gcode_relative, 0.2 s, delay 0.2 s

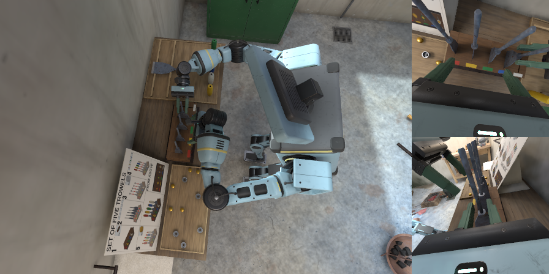R 570 -56 162, -8 96 -26, 100 9 0, 28. L 510 47 188, 50 0 -87, 0 -100 1, 110. Base. Camera 425 428 1282, 1 -31 -95, -99 -11 2

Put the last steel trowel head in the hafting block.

T1 G91 G1 X0.4 Y-6.7 Z2.6 A0.0 B0.0 C0.0 S32.2
